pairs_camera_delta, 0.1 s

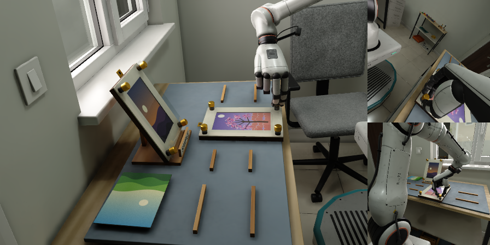R 331 -81 1284, 10 87 48, -4 48 -87, 12, tips 20 45 176, 34 78 179, 8 78 178, -15 61 79, -31 59 72. Base. Camera 632, -10 -88 -47

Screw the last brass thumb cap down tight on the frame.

position x=-1 y=+1 z=+1 rotation rx=+2.4 ry=+19.9 rz=+10.8 grip=-12 thumb thumb_x=+0 thumb_y=+15 thumb_z=-4 index index_x=-2 index_y=-9 index_z=-3 middle middle_x=+0 middle_y=-6 middle_z=-3 ring ring_x=+0 ring_y=+0 ring_z=+0 little little_x=+1 little_y=+0 little_z=+0 | base forward=+0 left=+0 turn_left=+0.0
